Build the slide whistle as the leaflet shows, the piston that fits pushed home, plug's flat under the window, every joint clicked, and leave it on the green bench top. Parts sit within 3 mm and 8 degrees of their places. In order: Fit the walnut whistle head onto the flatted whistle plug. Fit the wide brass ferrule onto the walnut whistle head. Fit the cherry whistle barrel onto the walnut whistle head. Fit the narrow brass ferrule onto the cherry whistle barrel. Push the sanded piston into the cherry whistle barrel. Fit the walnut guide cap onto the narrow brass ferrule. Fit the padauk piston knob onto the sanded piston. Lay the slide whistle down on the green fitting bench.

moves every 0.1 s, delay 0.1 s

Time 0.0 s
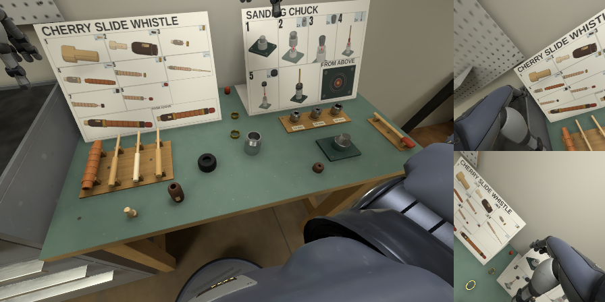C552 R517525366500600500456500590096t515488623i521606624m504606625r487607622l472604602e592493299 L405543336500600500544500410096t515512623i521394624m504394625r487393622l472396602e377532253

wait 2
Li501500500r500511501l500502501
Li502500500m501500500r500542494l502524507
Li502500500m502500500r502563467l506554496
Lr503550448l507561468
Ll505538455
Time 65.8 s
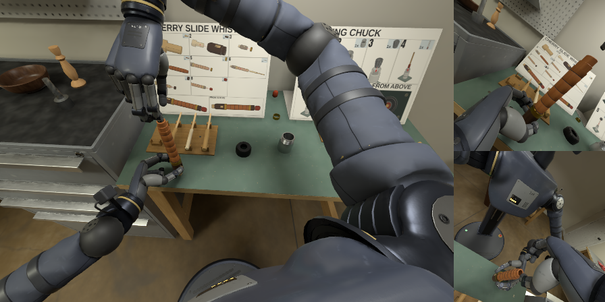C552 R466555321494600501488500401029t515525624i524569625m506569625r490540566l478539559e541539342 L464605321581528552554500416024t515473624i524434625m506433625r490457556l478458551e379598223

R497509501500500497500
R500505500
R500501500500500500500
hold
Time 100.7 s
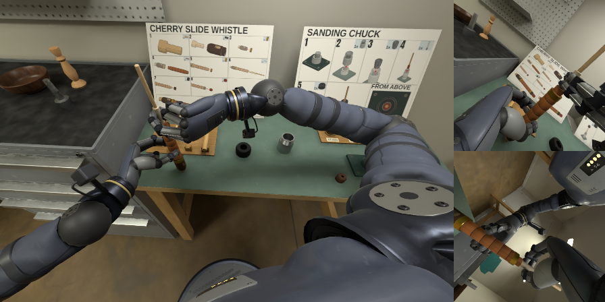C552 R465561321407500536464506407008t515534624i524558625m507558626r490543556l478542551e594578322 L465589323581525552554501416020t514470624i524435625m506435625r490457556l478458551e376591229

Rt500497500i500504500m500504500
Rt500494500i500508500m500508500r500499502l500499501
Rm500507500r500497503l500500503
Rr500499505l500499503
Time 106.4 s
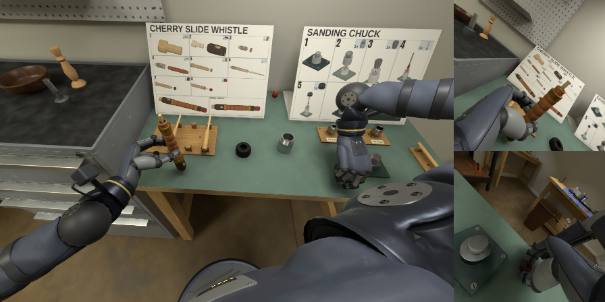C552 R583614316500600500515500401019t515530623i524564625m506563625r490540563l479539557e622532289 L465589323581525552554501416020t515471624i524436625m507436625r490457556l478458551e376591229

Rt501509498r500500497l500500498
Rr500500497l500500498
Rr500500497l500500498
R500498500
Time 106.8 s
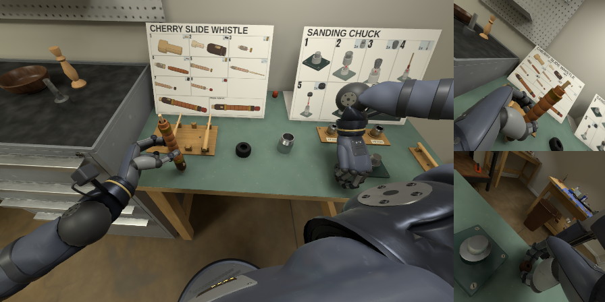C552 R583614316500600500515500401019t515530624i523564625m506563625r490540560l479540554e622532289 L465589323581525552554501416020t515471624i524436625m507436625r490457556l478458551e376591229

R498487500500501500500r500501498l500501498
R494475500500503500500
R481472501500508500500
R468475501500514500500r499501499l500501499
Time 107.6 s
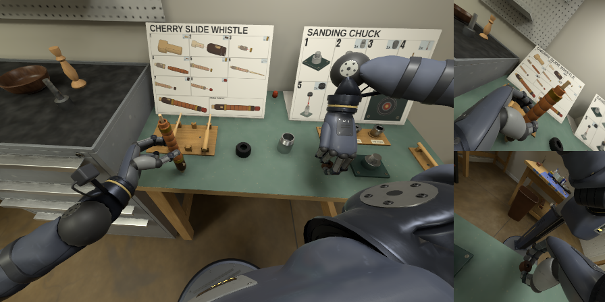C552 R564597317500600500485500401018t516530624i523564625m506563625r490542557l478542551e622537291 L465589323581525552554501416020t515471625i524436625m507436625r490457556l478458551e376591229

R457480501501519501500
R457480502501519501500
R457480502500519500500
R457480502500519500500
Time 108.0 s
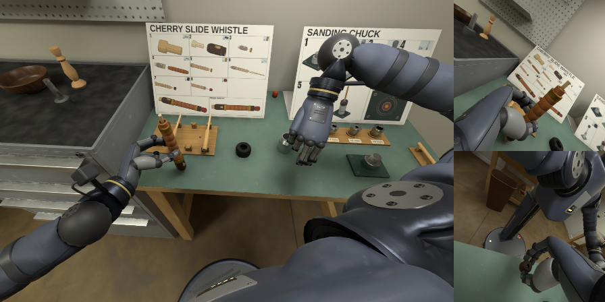C552 R545589318500600502458501409018t516530624i523564625m506563625r490542556l478542551e619549300 L465589323581525552554501416020t515471625i524436625m507436625r490457556l478458551e376591229

R457480502501520501500
R458480501501520501500
R458480501500519501500 Lt501491497i499503500m500505498
R457480501500519501500
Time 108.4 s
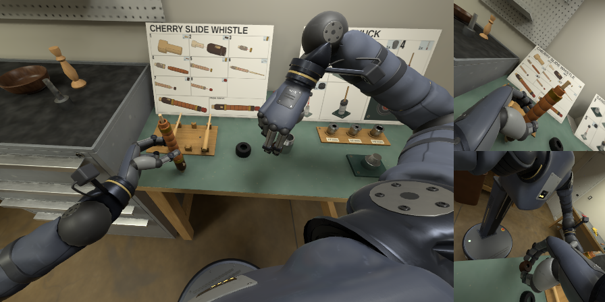C552 R527580318500600503434502425018t516530624i523564625m506563625r490542556l478542551e609563313 L465589323581525552554501416020t515471625i524436625m507436625r490457556l478458551e376591229

R457480502501519500500
R458479501501519500500
R458479501501519501500
R458480501500519501500
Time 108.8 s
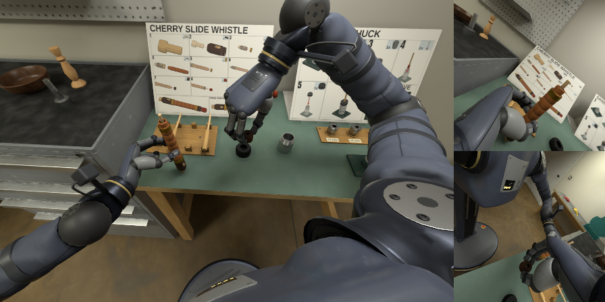C552 R509571319501600503416503446018t516530624i523564625m506563625r490542556l478542551e593567327 L465589323581525552554501416020t515470624i523435625m507435625r490457556l478458551e376591229

R458480502500520501500
R458480502501520501500
R457480502501519501500
R457480501501519501500
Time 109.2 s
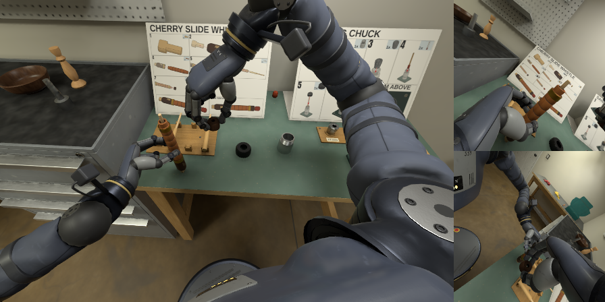C552 R490562320501600504404502472018t516530624i523565625m506563625r490542556l478542551e576562336 L465589323581525552554501416020t515470624i523435625m507435625r490457556l478458551e376591229

R458480501501519501500
R459480502501519501500
R461484502501518501500
R467490502501515501500
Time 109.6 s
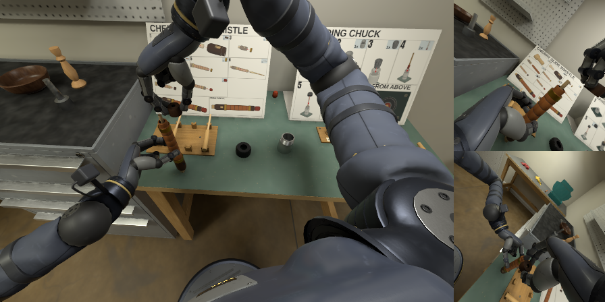C552 R472553321502600504400502500018t516530624i523565625m506563625r490542556l478542551e558553342 L465589323581525552554501416020t515470624i523435625m507435625r490457556l478458551e376591229

R480501502501509500500
R493510502500504500500
R500510501
hold
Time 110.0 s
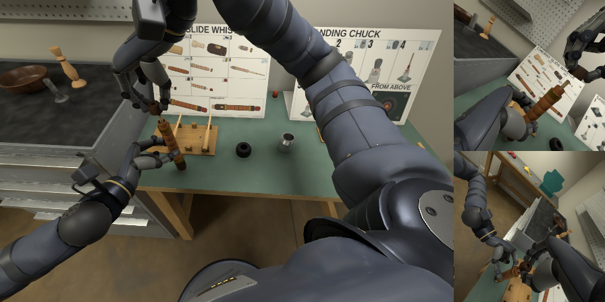C552 R465554322502600504401502511018t516530624i523565625m506563625r490542556l478542551e550549343 L465589323581525552554501416020t515470624i523435625m507435625r490457556l478458551e376591229

hold
hold
hold
hold
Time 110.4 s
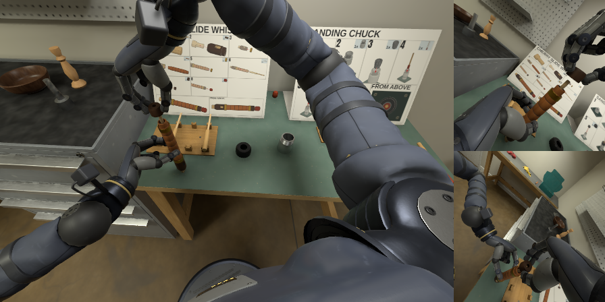C552 R465555322502600504401502511018t516530624i523565625m506563625r490542556l478542551e550550343 L465589323581525552554501416020t515470624i523435625m507435625r490457556l478458551e376591229

R502501501501500501500
R503502501501500502500
R502506501501500502500
R501509501 Lt500492498
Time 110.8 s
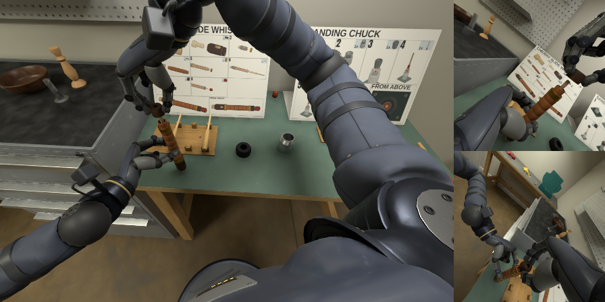C552 R465556322500600505401500511018t516530624i523565625m506563625r490542556l478542551e551551343 L465589323581525552554501416020t515470624i523435625m507435625r490457556l478458551e376591229

R500510501
R500508500
R500507500
R500506500
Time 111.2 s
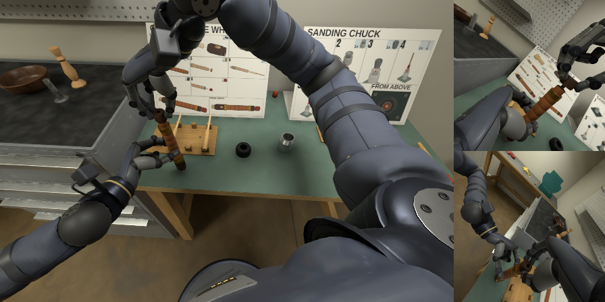C552 R465560322500600506401499511018t516530624i523565625m506563625r490542556l478542551e553553342 L465589323581525552554501416020t515471624i523435625m507435625r490457556l478458551e376591229

R500504500
hold
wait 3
R500500500
R500502501
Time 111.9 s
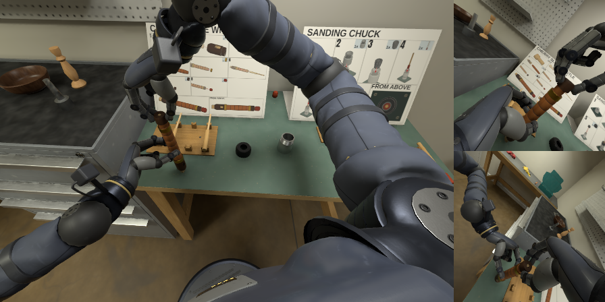C552 R465561322500600506401499511018t516530624i523565625m506563625r490542556l478542551e553555342 L465589323581525552554501416020t515471624i523435625m507435625r490457556l478458551e376591229

R500504501499500500500
R500505500m500495497r500501500
R500506500e502500499
R500506500
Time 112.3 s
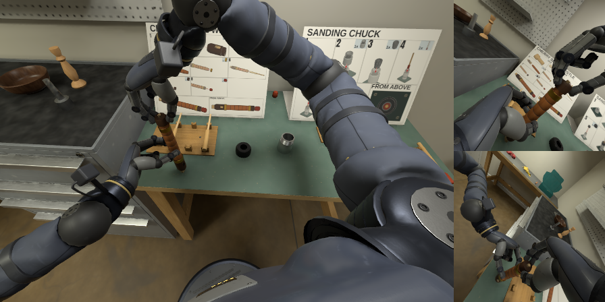C552 R465563323500600505401499511018t516530624i523564625m506563625r490543556l478542551e554556342 L465589323581525552554501416020t515471624i523435625m507435625r490457556l478458551e376591229

hold
hold
R500500500
hold
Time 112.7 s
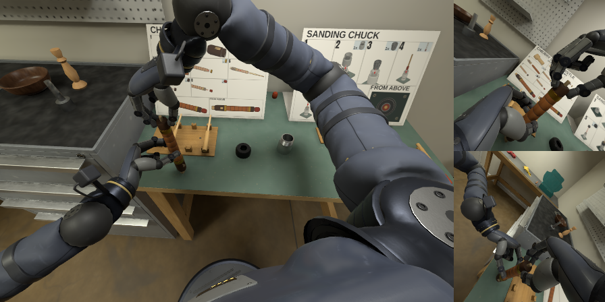C552 R465565323500600505401499511018t516530624i523564625m506563624r490543556l478542551e555557342 L465590323581525552554501416020t515471624i523435625m507435625r490457556l478458551e376591229

hold
Rt501513496i499493498m499493497
Rt503527490i498486496m499487495r500499501l501499501
Rt505540480i497479492m499480490
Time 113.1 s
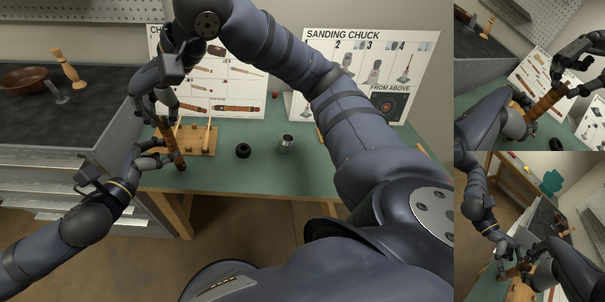C552 R465565323500600505401499511018t516530624i523564625m506562624r490543556l478542551e555557342 L465590323581525552554501416020t515471624i523435625m507435625r490457556l478458551e376591229

Rt505540479i497479491
Ri497478491m499479489r500501499l500501500
R500503500t504537482i497479492m498479490l500501499
R500507500t504534484i498481493m499481491
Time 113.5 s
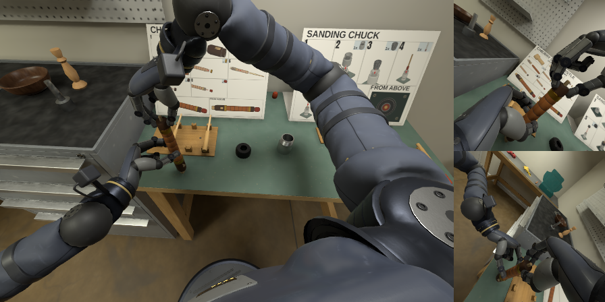C552 R465565323500600505401499511016t516532623i523564625m505562625r490543557l478541552e555557342 L465590323581525552554501416020t515470624i523435625m507435625r490457556l478458551e376591229

R501509500t503531486i498482493m500484492
R502511500t502528489i498485495m499485493
R501511501t502525491i497487496m499487494
R501510501t502523491i497488496m500488495
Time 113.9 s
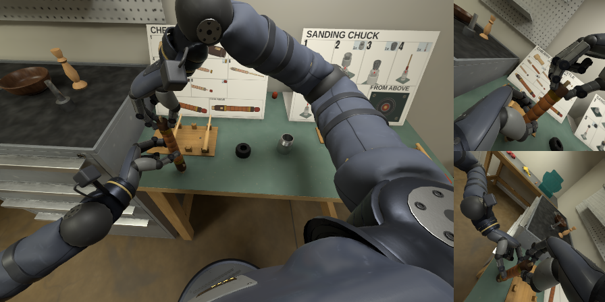C552 R465567323499600505401498511016t516531624i525563625m506561624r490543556l478542551e555558342 L465590323581525552554501416020t514471624i523435625m507435625r490457556l478458551e376591229

R500504501t501520493i497491497m500491497
R500499500t501521492i498490497
R500499500t502526490i497487496m500489496
Rt502528489i497486495m500487494
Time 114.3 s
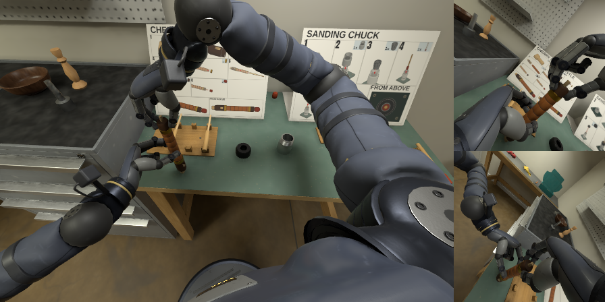C552 R465566323500600505401499511017t516531624i524563625m506561624r490543556l478542551e555558342 L465590323582525552554501416020t515471624i523435625m507435625r490457556l478458551e376591229

hold
Rt502527489
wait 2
Rt501514496i499493498m500493498
Rt500501500i500500501m500499500
R500500500t500499500i500502500m500502500
Rt500498500i500503500m500503500
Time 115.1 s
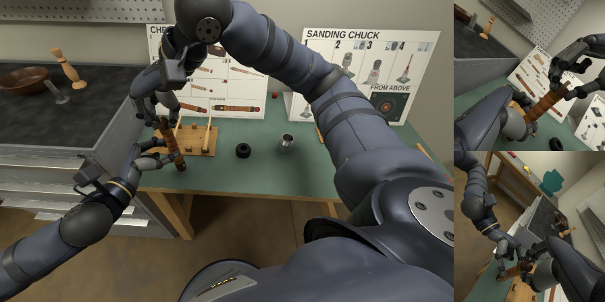C552 R466566323500600505401499511018t516530624i524564625m506562625r490543556l478542551e555558342 L465590323581525552554501416020t514471624i523436625m507435625r490457556l478458551e376591229

Rt500497499i500503499m500504499
Rt500495500i500505500m500505500r500499502l500499501
Rt499496500i500503500m500505500r500500504l501497503
Rm500503501r500499504l500498505
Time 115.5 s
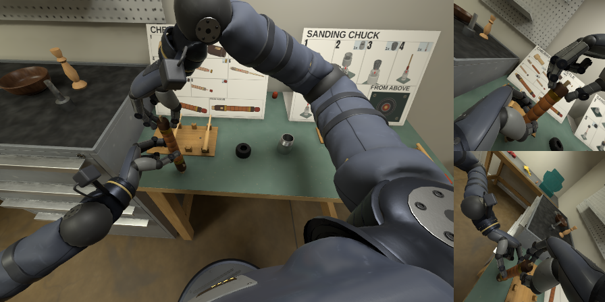C552 R466567323500600505401499511026t516526624i524568625m506566624r490543557l478542551e555558342 L465590323581525552554501416020t514471624i523436625m507435625r490457556l478458551e376591229

Rr500497504l500499503
Rr500498504l500500502
R500495500r500498503l500500502
R500486499r500500502
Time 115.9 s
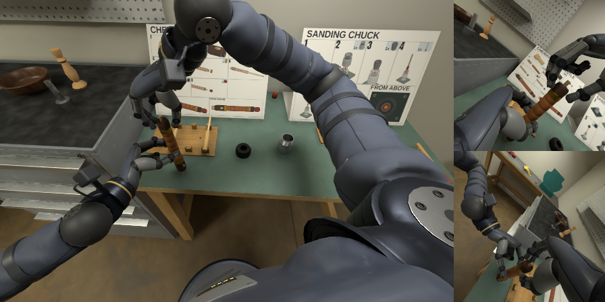C552 R465567323500600505401499511031t515524624i524570625m506569625r490540562l478539555e555558342 L465590323581525552554501416020t514471624i523436625m507435625r490457556l478458551e376591229

R501476500501501500500r500500502l500500502
R504468503501503500500i499500500
R512472509501508500500r500500502l501500502
R521484517502513501500
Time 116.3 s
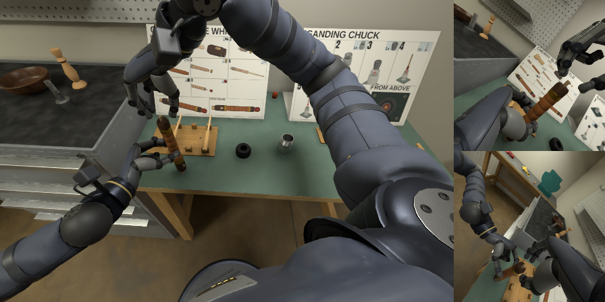C552 R466557323500600506401499513031t515524624i524570625m506569625r490540565l478539558e553552342 L465590323581525552554501416020t514471624i523436625m507435625r490457556l478458551e376591229

R527496521503516502500
R529504522503518501500
R527510521503518501500
R526513520503518501500
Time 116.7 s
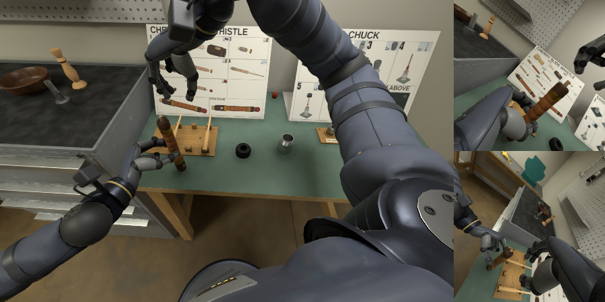C552 R477554331500600509406497535031t515524624i523570625m506569625r490540566l479539559e563550341 L465590323581525552554501416020t514471624i523436625m507435625r490457556l478458551e376591229

R526514520503518501500
R527514520503518501500
R527514520503518501500
R527514520503518501500
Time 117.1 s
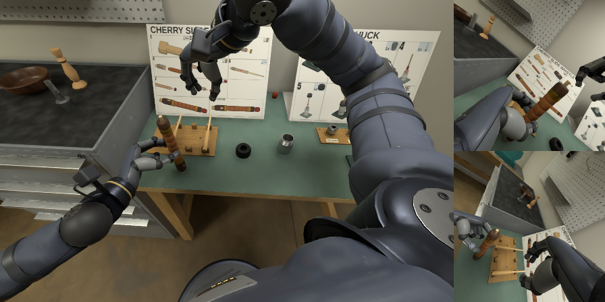C552 R488560340501599513419493559031t515524624i523570625m506569625r490540566l479539559e576553337 L465590323581525552554501416020t514471624i523436625m507435625r490457556l478458551e376591229

R526514520503517501500
R526515520503517501500
R527515520504518501500
R527514520504518501500
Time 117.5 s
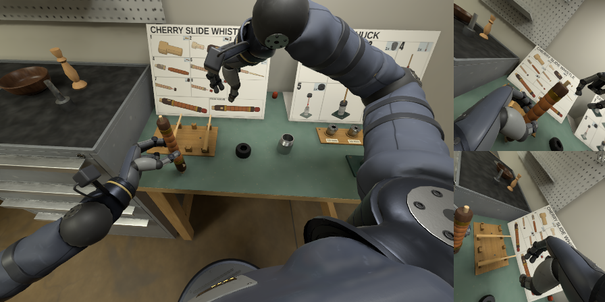C552 R500566349503598517438489577031t515524624i523570625m506569625r490540566l479539559e586556332 L465590323581525552554501416020t514471624i523436625m507435625r490457556l478458551e376591229

R527514520503518501500
R526514520503518501500
R526514520503518501500
R526514520503518501500
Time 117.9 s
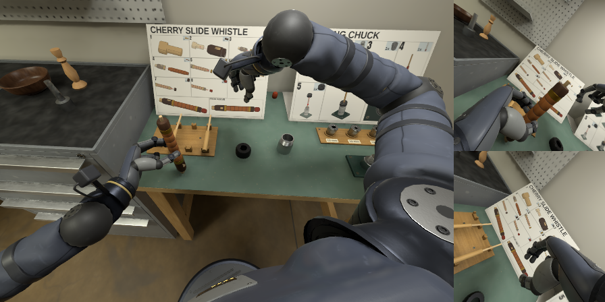C552 R512572358506598521461483591031t515524624i523570625m506569625r490540566l479539559e594558327 L465590323581525552554501416020t514471624i523436625m507435625r490457556l478458551e376591229

R527514520503518501500
R527514520503518501500e513499491
R526514520503518501500
R526514520504518501500
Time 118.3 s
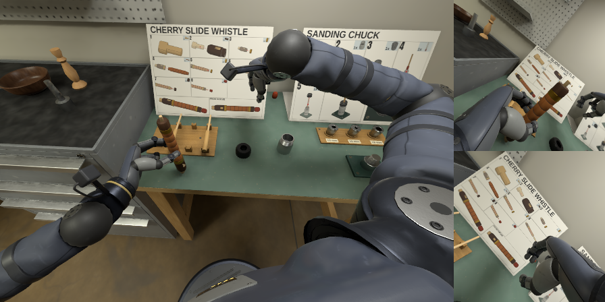C552 R524578367510597522487479597031t515524624i523570625m506569625r490540566l479539559e600558323 L465589323581525552554501416020t514471624i523436625m507435625r490457556l478458551e376591229

R526514520503517501500
R526515520503517501500
R522514521503514501500
R516514522502509500500
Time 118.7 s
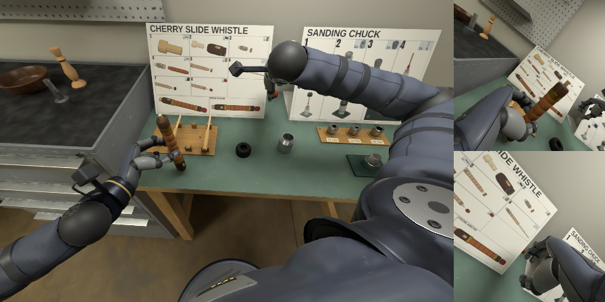C552 R535584375514596523513475596031t515524624i523570625m506569625r490540566l479539559e602559320 L465589323581525552554501416020t515471624i523436625m507435625r490457556l478458551e376591229

R511512519501505500500
R506509514
R503505508500500500500
hold
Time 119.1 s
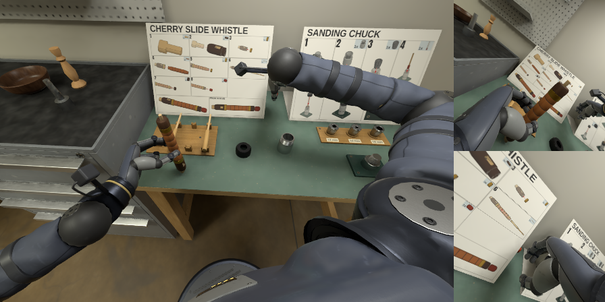C552 R541589383516596524522473594031t515524624i523570625m506569625r490540566l479539559e603561320 L465589323581525552554501416020t515471624i523436625m507435625r490457556l478458551e376591229

R500500501
hold
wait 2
R501501503t500501500m500499500
R502504507t500505499i500497499m500497499r500501498l500500499
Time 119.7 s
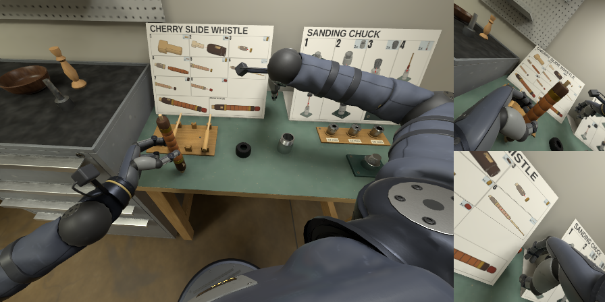C552 R541589384516596524521473594031t515524624i523570625m506569625r490540566l479539559e603561320 L465589323581525552554501416020t515471624i523436625m507435625r490457556l478458551e376591229

R504508513t500501500i500499500m500499500r499500500l500500501
R506511518t500504500i500498500m500498500r500500499l500500499
R507513522t500499500i500501500m500500501r500500501l500500501
R507514523t500504500i500498500m500498500r500500499l500500499
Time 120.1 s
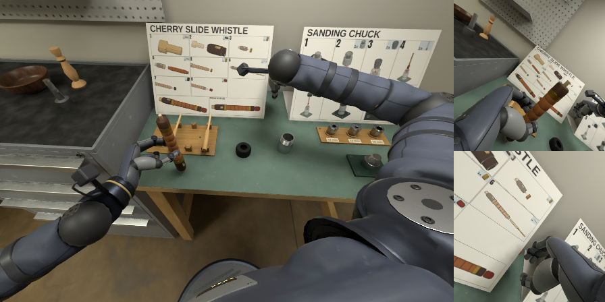C552 R543593390516596523521473594026t515526624i523568625m506568625r490540566l479539559e603562320 L465589323581525552554501416020t515471624i523436625m507435625r490457556l478458551e376591229

R507514524t500498500i500501500m500501500r500500501l500500501
R507513524t500498501
R507514523
R508514523
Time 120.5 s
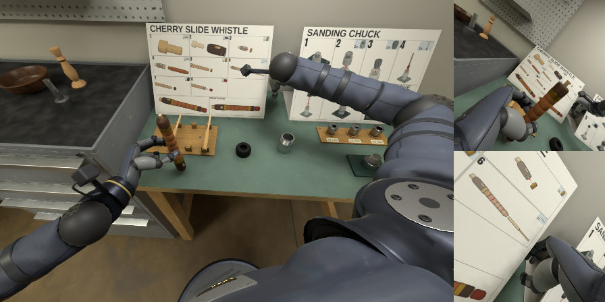C552 R546599400516596523521474594026t515526624i523568625m506568625r490540566l479539559e601564321 L465589323581525552554501416020t515471624i523436625m507435625r490457556l478458551e376591229

R507514524
R507513523
R507513521
R506513517e494500505
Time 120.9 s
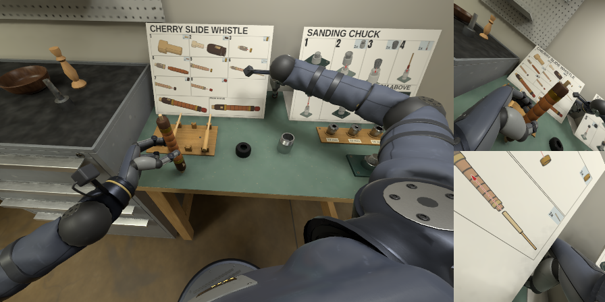C552 R549605410516596523521474594028t515525625i523569625m506568625r490540566l479539560e598566323 L465589323581525552554501416020t515471624i523436625m507435625r490457556l478458551e376591229

R504512511e496501503
R502510506
R502511503
R502510502
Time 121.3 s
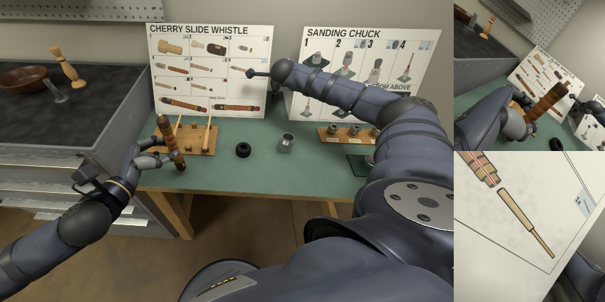C552 R551610415516596523521474594028t515525625i523569625m506568625r490540566l479539560e597567324 L465589323581525552554501416020t515471624i523436625m507435625r490457556l478458551e376591229

R501508502
R500505501
hold
hold
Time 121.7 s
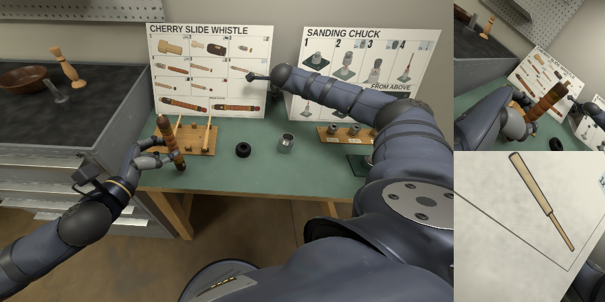C552 R552613417516596524521473594028t515525624i523569625m506568625r490540566l479539560e596568324 L465589323581525552554501416020t515471624i523436625m507435625r490457556l478458551e376591229

hold
Rt500505500i500496500m500495500
hold
Rt500505500m500495500
Rt500504500i500496500m500496500
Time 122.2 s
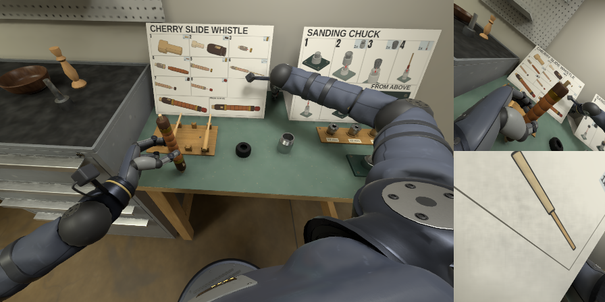C552 R552613416516596524521473594020t514530624i523565625m506564625r490540566l479539560e596568324 L465589323581525552554501416020t515471624i523436625m507435625r490457556l478458551e376591229

Rt501499500m500499500
Ri500496501
Rt501505499i500500499m500497499r500500499l500500499
Rt501510498i500499499m500495498r500500497l501500497
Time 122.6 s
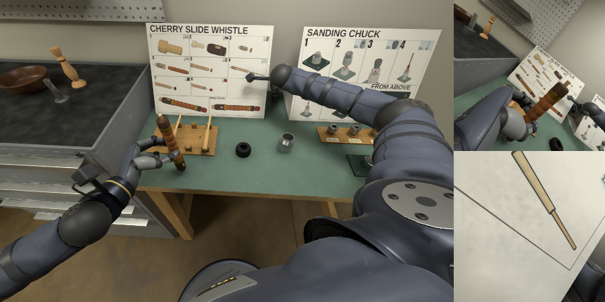C552 R552613416516596524521473594018t515530624i524563626m506563626r490540566l479539560e596568324 L465589323581525552554501416020t515471624i523436625m507435625r490457556l478458551e376591229

hold
Ri499497499m500495498r500500497l501501497
Rr500500497l501500498
Rr500500497l500500498
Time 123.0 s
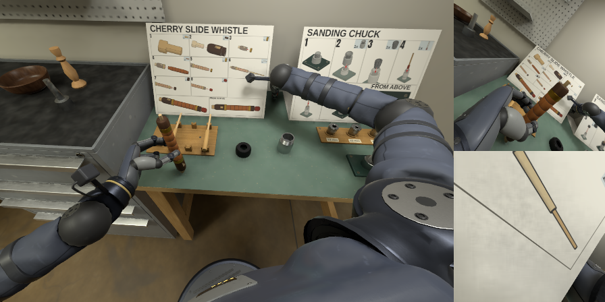C552 R552613416516596524521473594015t515532624i523563625m506563625r490540563l479540556e596568324 L465589323581525552554501416020t515471624i523436625m507435625r490457556l478458551e376591229

Rr500500497l500500498
hold
Rr500501497l500501498
R500499500
R500497499
